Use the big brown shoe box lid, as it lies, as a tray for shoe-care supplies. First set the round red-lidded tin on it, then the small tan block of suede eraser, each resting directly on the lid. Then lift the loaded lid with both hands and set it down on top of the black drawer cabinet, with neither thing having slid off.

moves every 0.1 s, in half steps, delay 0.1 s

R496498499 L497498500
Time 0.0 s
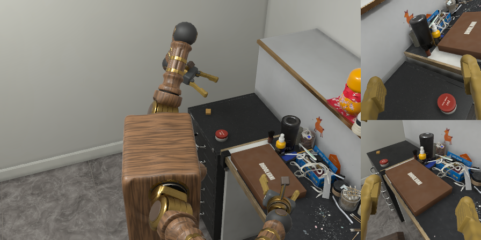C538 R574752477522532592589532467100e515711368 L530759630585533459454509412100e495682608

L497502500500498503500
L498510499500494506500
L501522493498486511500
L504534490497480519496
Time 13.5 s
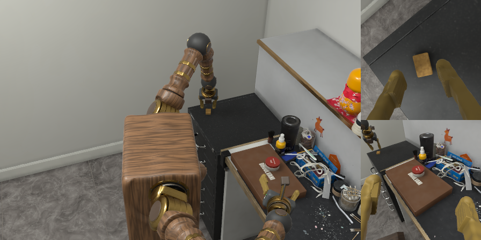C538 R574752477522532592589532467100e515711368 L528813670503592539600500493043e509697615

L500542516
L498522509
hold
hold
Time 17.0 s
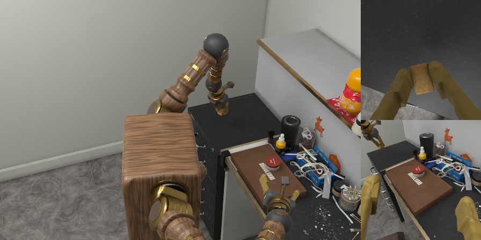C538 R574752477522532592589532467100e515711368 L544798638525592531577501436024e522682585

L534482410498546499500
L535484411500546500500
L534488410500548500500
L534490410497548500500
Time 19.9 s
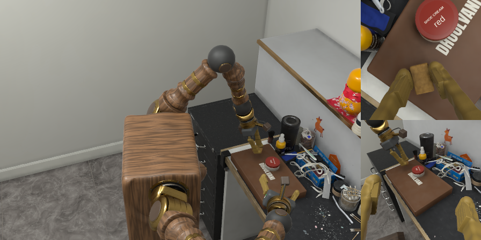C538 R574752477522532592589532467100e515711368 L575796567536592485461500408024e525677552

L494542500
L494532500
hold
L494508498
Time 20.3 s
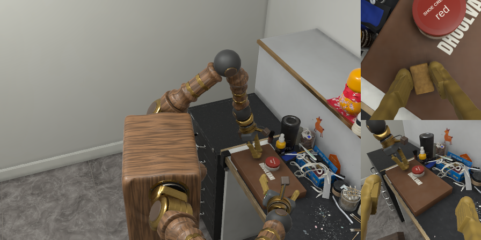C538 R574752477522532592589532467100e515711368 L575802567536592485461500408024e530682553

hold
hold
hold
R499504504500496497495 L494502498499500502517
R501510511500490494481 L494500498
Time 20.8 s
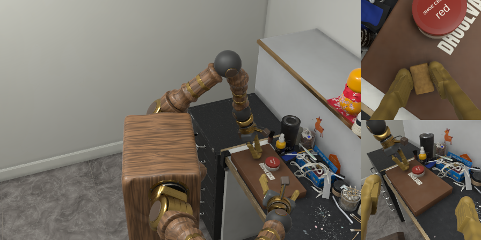C538 R574752477522532592589532467100e515711368 L575803567536592485461500408024e530682552

R506522524499482492500
R511530533499474486476 L496494499
R514540542499468483500 L489486501
R517544547500464482477 L485472505500502500507
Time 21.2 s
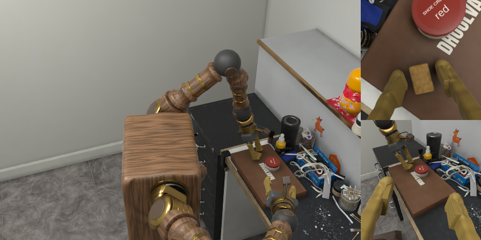C538 R576757482513532594594526478065e522713371 L575802567536592485461500408041e530682553

R516548551501462480500 L480452517504512501500e481482507
R518548553500460479476 L482438527507524501508e476478500
R518550553500460479500 L485440535510536504500e487488491
R516548551499460480479 L490448539509542505508e502502486
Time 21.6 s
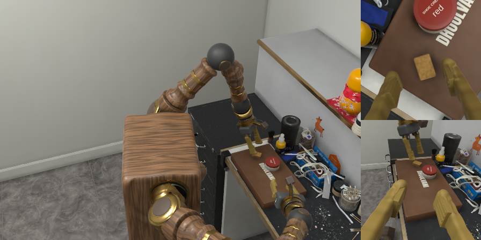C538 R579765491495531595599514501031e536718379 L572794570534593484453502412055e524676554

R516546549499464480500 L496458539510544506500
R514542544500466482492 L496464539510546506508
R511532533499474486500 L497464537513546506500
R506522524499482492500 L498464538512546505509
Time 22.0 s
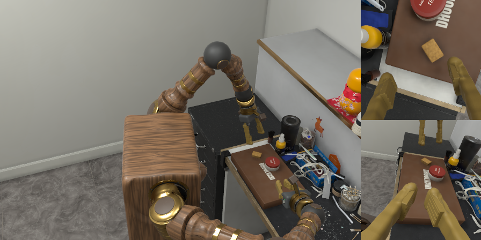C538 R582773499477533592597503523012e548723392 L572786577526595482431505427071e521674553

R502512513500492494500 L498464538512546505500
R499504504 L498466538512544505507
L498468538512542505500
L499470534512538505503
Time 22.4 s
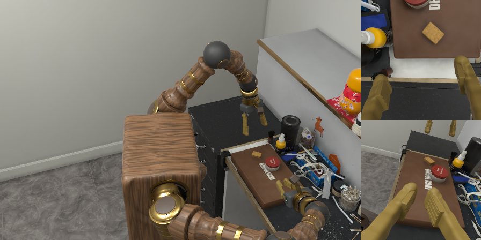C538 R583775501473534590596500529012e552725397 L572781583519596482416507446086e521674553

L499476526509530502500
L498482517506522502500
L498490509
L498494506
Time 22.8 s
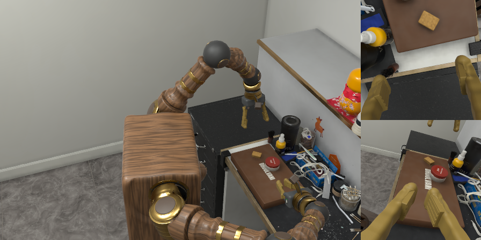C538 R583775501473534590596500528012e552724397 L573777588513598484406507466089e521674554

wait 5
R496498499
hold
hold
R496498499
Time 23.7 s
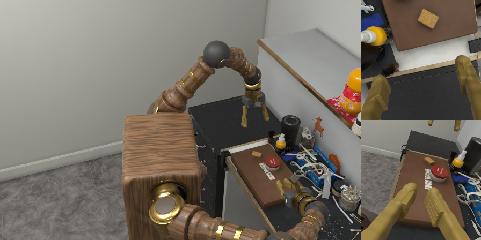C538 R583775501473534590596500528012e552724397 L573776588513598484406507466089e521674554

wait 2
R497502500 L496502502
R497514500e512530516 L496514502e526536501
R497532500e512548516 L497532500e527554500
R496550499e512564516 L497550500e528570501
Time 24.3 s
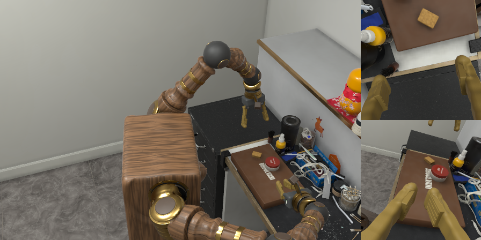C538 R583777501473534590596500528012e552725397 L572778589513598484406507466089e521674554

R497562500e514570517 L498560499500502500500e529574507
R497560500e513570519 L497560500e527574508
R497556500e513568519 L497556500e526572507
R496550499e511564518 L497550500e524570503
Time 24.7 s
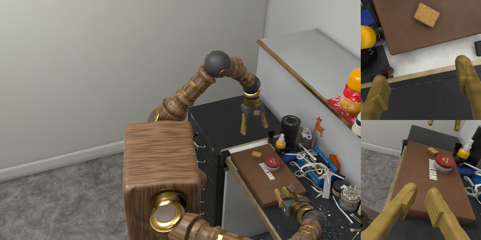C538 R583787501473534590596500528012e552735397 L573788588513598484406507467089e522684555

R496546499e511562518 L497548500e523568501
R497544500e510560516 L497546500e521568500
R497536500e510556516 L497536500e518566497
R497522500e510540516 L497520500e518550497
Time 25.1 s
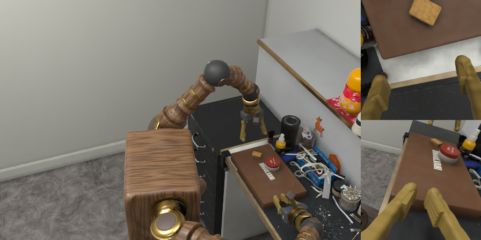C538 R583796501473534590596500528012e552744397 L573797588513598484406507467089e522693555

Re511524518
hold
hold
R497512500 L496510499
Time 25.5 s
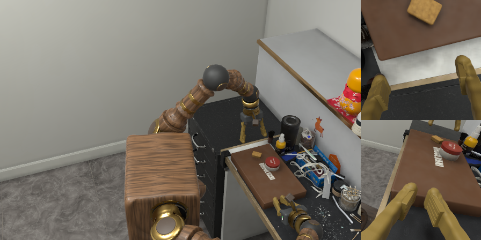C538 R583798501473534590596500528012e552747397 L573798589513598484406507467089e521697554

R497526500 L496520499
R497546503 L497538497
R496558507 L498550496
R494550513 L499550492
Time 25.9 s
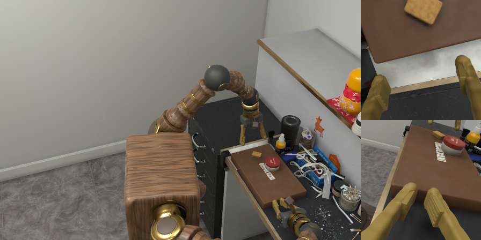C538 R583803501473534590596500528012e553749398 L572803588513598484406507467089e522698555

R491534519 L502540486
R490514521 L503522481
R490506521 L503510481
R493500520 L502502483
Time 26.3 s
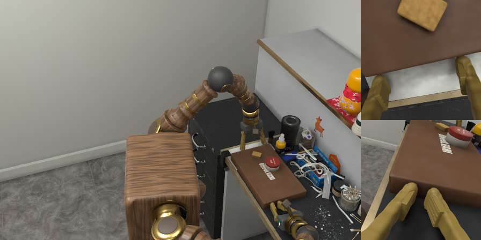C538 R582809505473534590596500528012e555753400 L573809586513598484406507467089e526700557

R493500520 L502500483
R493500520
L500502484498500499500
hold
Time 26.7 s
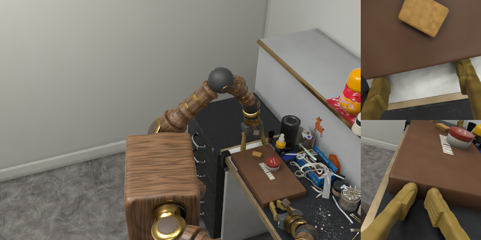C538 R582809505473534590596500529013e555754401 L574809585512598485406507467088e526701555

hold
L499502486
L499500486
R494494516 L499494486
R494486516 L498488485
R490474515 L495476485
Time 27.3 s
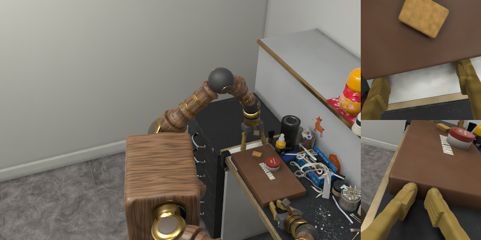C538 R582809506473534590596500529012e555754401 L574809585512598486406507467088e526701555

R484466512 L489468482
R481468510 L487468481
R482474511499502502500 L486476480
R484484512 L489486482
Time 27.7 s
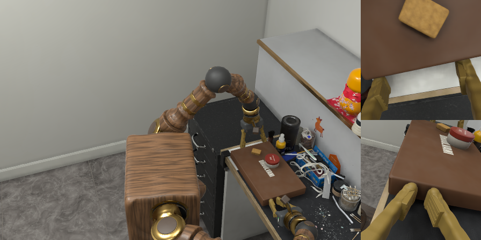C538 R581805505473534590596500529012e554750400 L573805585513598486406508467088e523698553

hold
hold
R492498515
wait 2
R489498522 L494498492
R482496530e514516523 L490498502
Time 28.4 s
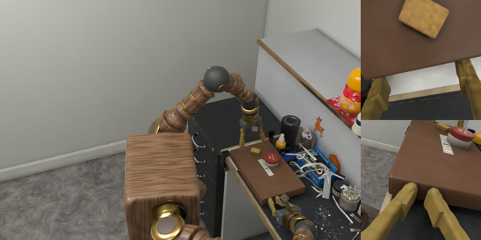C538 R580803505473534590596500529012e554749399 L572804585513598486406508467088e522697552

R472496547500504500500 L483498517496502499500
R463496561 L475496531
R454494577500506500500 L469496547496504499500
R445494587500506500500 L464496559497504500500
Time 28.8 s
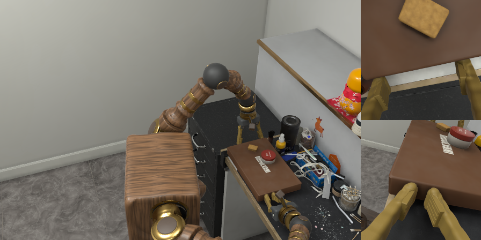C538 R577803509473534590596500528012e555750401 L570803589513598486406508468088e521697556

R441494595500508500500 L461496566497504500500
R440494599 L458496569497504500500e514518554
R439494600500508500500 L457496571497504500500e512520556
R439494600500508500500 L457496571497504500500e511520557
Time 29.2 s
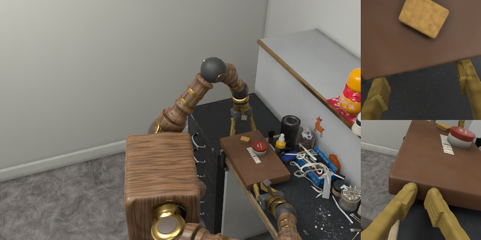C538 R567802524476534591597500526012e558750407 L563803604512598486405508471088e520696566

R440494599500508500500 L457496571494504500500e510522559
R440494599500508500500 L457496571496504499500
R440494599500508500500 L457496571497504500500
R440494599500508500500 L457496571497504500500
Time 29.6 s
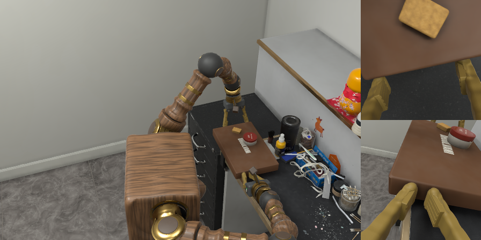C538 R558802539479534592597501522012e561752418 L556802619512598485404508474088e518697576

R440494599500508500500 L456494568497504500500
R440494599500508500500 L457496571497504500500
R440494599500508500500 L455496570497504500500
R443494599501508498500 L455496570497504500500
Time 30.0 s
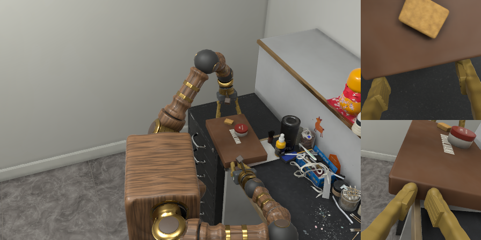C538 R548801554482535592598501519012e563755431 L549801633511598485403508478088e515700586

R443494599501508498500 L456496568494504500500
R444494600500508500500 L458496569494504500500
R444492600500508500500 L458498569496504502500
R444494600500508500500 L455498570497504500500
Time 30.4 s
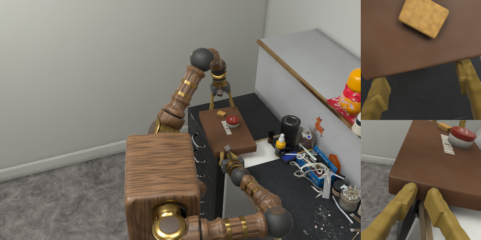C538 R539801568484534593599501516013e563758446 L542801648511598484402508481088e511704597

R444494597501510498500 L455498570497504500500
R444496597e469516603 L456498568
R450506594500508500500e465516594 L458510564497504500500
R453520587500508500500e463528588 L461522556
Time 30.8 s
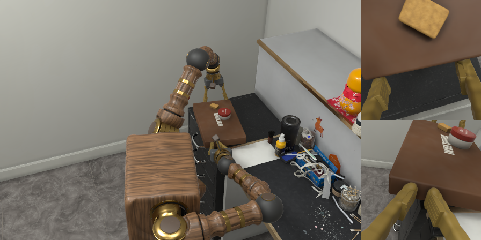C538 R530800583488534593599500513013e560761462 L536801663510598484402507484088e507709607

R465540568 L469542539496502499500
R478556550 L479556521
R489566530 L487566502
R497568521 L494568492
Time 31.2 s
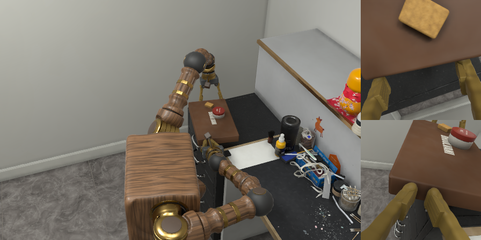C538 R524806592489534593599500511013e555767473 L532807671510598484401508486088e505717615

R500562516 L493562486
R501554514 L495554485
R501540514 L495542485
R502528513 L496532483
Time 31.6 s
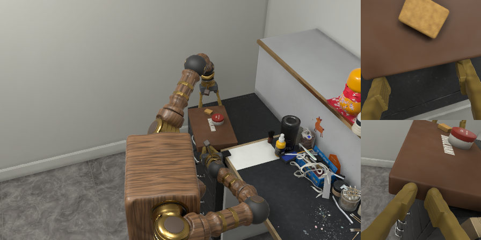C538 R523818593489534593599500511013e553778474 L531818672510598484401508486088e506723619

R502516513 L496518483
hold
hold
hold
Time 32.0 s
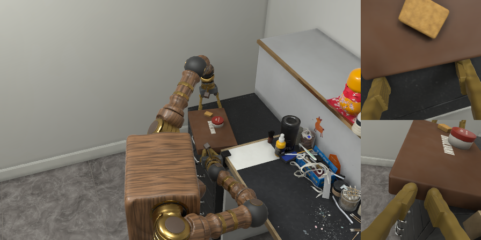C538 R523821593489534593599500511013e552781474 L531821672510598484401508486088e506725620

R499498504500504500504 L495500493494498500505
R498498496500504500508 L496498502496498499509
R498494487 L495494512
R500490479 L494488519498498499500
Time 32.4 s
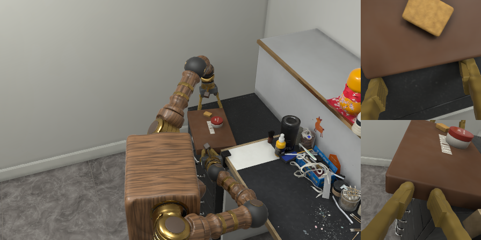C538 R523821592490534593599501510021e552782473 L531822673510598483401507486097e506726620

R502484470 L491476519499496502500
R503476466 L486466509499492502500
R507458450 L480448496496482502500
R511440433498500499506 L473438485495470503493
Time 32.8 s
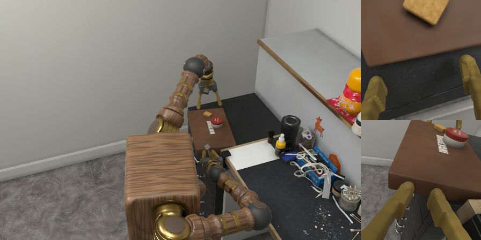C538 R524818587491534594600501510021e554780470 L530818675510598482402507482097e505727621

R521428415 L468444470493462505500
R530424404496500499512 L466460457492456506491
R543424402496500499500 L464480447492456506500
R554428401493500499512 L465490440489454506495e526470464
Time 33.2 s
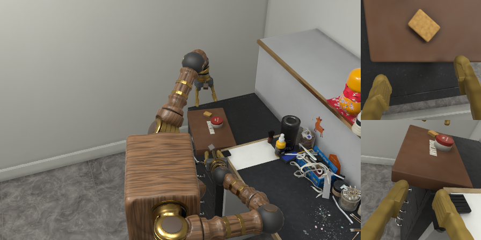C538 R528806573491536593600500509036e561769458 L525809670512597480408503460085e503719617

R563432404493498499500 L466496436489454506500
R570438405490498499511 L466498436491454508495
R571442410490498499500 L467500437492456506500
R565446419490500499505 L467500437492456506495
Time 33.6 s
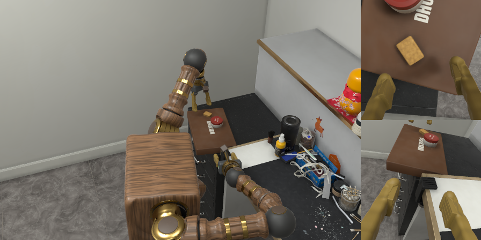C538 R538796558491539592600500510055e563750440 L520809661513597478421497439076e505712611

R550456437 L467500437490456505500
R535470457494500500500 L466500436489454506495
R518484476 L467500437489454506500
L467500437489454506494
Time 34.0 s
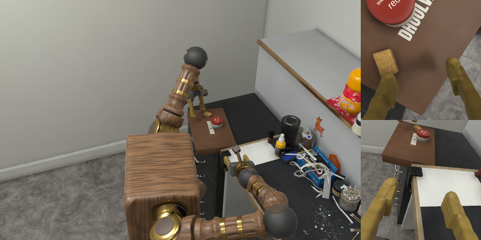C538 R548788546491544590600500510060e559734428 L514809648517596477443490418066e505706605

L467500437492456506500
L466500438492456506495
L466500438492454506500
L467500437489454506495
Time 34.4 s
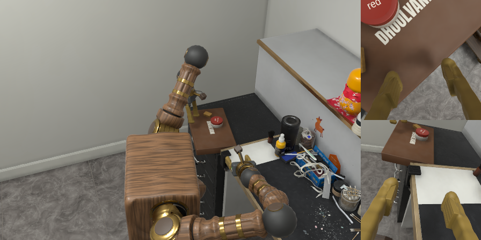C538 R549787545491544589600500510060e558732427 L509809637519595477468484407055e505702600

L467498437489454506500
L467500437489456506496
L468500443492458506500
L469500447493462505500
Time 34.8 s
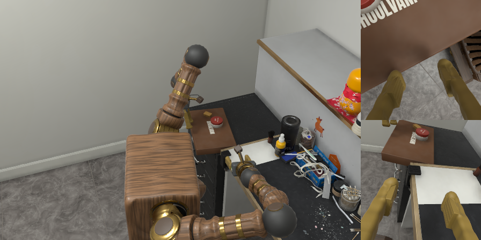C538 R549787545491544589599500510060e558732427 L503810626522595477495478403046e506699595

L476498458493470505500
L484500470495478503500
L489500485
L494500495499494502497
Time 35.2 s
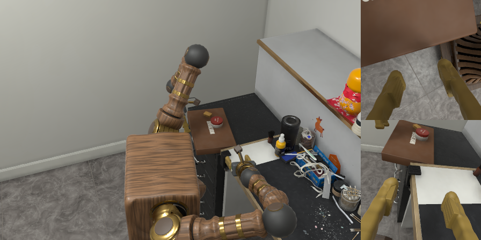C538 R549787545491544589599500510060e558732427 L500810619524595478513475404046e505697592

L496498499
L497498500500500500500
hold
hold
hold
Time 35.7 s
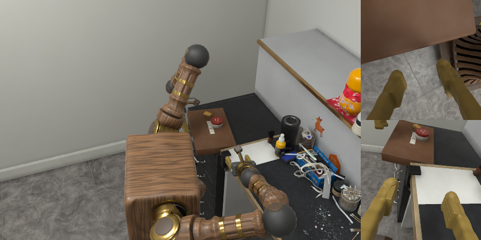C538 R549787545491544589600500510060e558732427 L500810619524595478514475404043e506697592

L499514502
L499530504498502499500e520524520
L502550507
L506560508500502500500
L516550506
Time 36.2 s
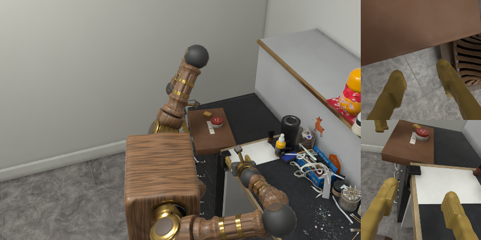C538 R549787545491544589600500510060e558732427 L500814619524594477513474404043e506700596

L526530507501500498500
L539510507501496498500
L546502508501492498500
L550500509500488500500
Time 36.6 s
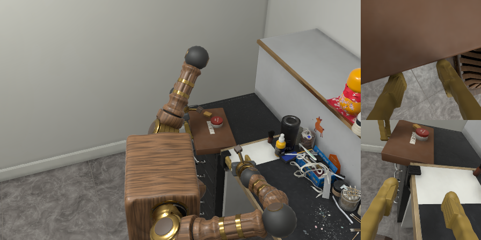C538 R549787545491544589600500510060e557732427 L503821620524594478513474404043e506703601

L550498509500486500500
L550498509500486500500
L550498509501488498500
L552500508501488498500
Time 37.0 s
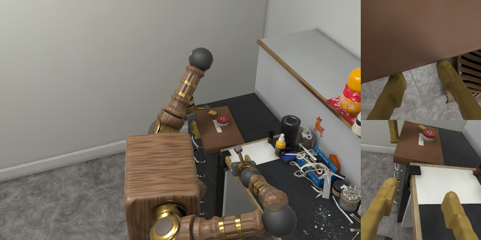C538 R549787545491544589600500510060e557732427 L512821622525595479520474405043e511704598

L552500511501488498500
L547498510500488500500
L539498507500490500500
L524498505
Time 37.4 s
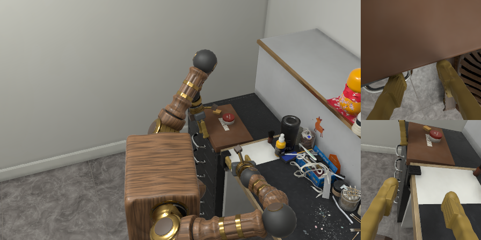C538 R549787545491544589600500510060e557732427 L522821624527595482527474407043e514705595

hold
hold
hold
L487490497498498499507
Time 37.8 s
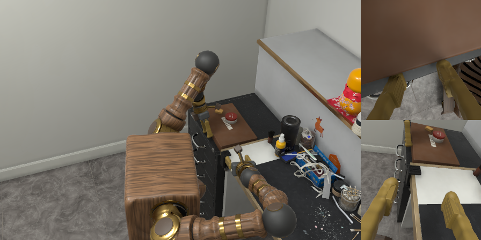C538 R549787545491544589600500510060e557732427 L526821624527595482529474408043e516705594

L477478496500498500522
L472448502500500500500
L472422510500500500525
L474402517e509474441
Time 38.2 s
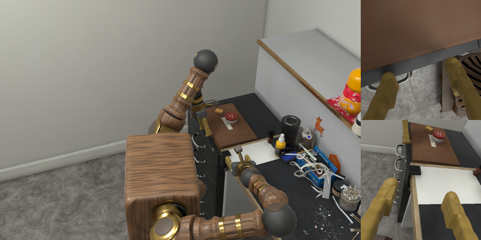C538 R549787545491544589600500510060e557732427 L523817624528594482530474408065e514703592

L476400519500500500510e510476443
L480416517
L485440514
L491468508
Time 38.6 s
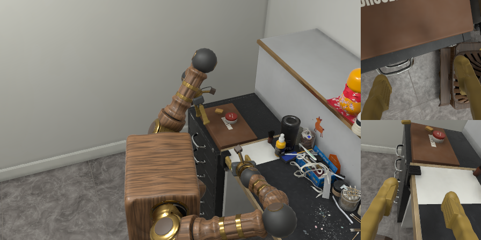C538 R549787545491544589599500510060e558732427 L519800627528594483530474408085e512697583

L495486503
hold
L497498500
hold
